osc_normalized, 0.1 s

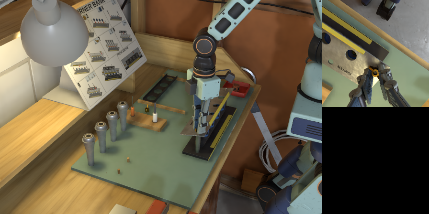R 355 206 127, 0 0 -100, -76 65 0, 14. Base. Camera 55 1199 835, 34 -78 -53, -91 -41 2

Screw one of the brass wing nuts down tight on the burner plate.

[0.000, 0.000, 0.000, 0.003, 0.000, -0.316, 1.00, 0.000, 0.000, 0.000]
